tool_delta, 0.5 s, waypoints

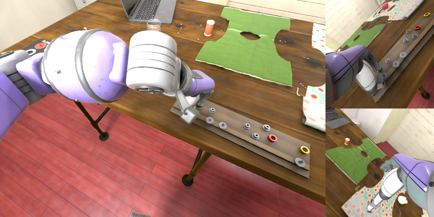R 421 43 239, 0 100 0, 20 0 98, 96, tips 15 -12 123, 21 106 124, 4 106 125, -13 107 122. L 86 326 232, 5 100 4, -78 6 -62, 1, tips 18 -35 107, 18 -60 108, 6 -43 74, -10 -40 66. Base. Head 11 55. Camera 354, 0 82 57, 100 0 0

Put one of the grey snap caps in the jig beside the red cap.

R500500500 L503502506501501500501t500500500i499499500m500500500r500500499 B500500500
